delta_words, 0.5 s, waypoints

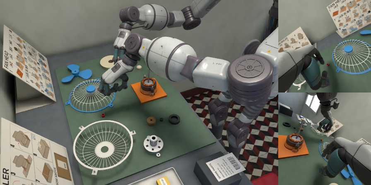R -104 740 1042, -7 98 -19, -39 -21 -90, 40, tips 21 28 153, 33 88 155, 9 88 155. L -125 726 785, -1 100 0, 87 1 50, 16, tips 24 -33 133, 26 -84 136, 9 -54 93. Base. Camera 844, -1 68 73, 100 2 0

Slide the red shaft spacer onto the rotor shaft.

R right 0 tipaway 0 open 1t500500500i500500500m500499500 L left 57 down 46 near 46 ccw 14 close 1t500500500i500500500m500500500 B500500500
